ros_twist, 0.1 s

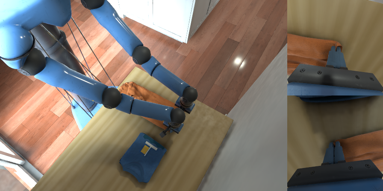R 664 -51 17, -8 1 -100, -99 7 8, 6. L 671 78 19, -8 0 -100, 99 -7 -8, 3. Base. Camera 757 -416 1135, -26 38 -89, 87 49 -5

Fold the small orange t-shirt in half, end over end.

right_twist: {linear: {x: -0.007, y: 0.000, z: -0.002}, angular: {x: 0.00, y: 0.00, z: 0.00}}
right_gripper: {position: 0.001}
left_twist: {linear: {x: -0.006, y: 0.002, z: 0.001}, angular: {x: 0.00, y: 0.00, z: 0.00}}
left_gripper: {position: 0.000}
cmd_vel: {linear: {x: 0.000, y: 0.000}, angular: {z: 0.00}}
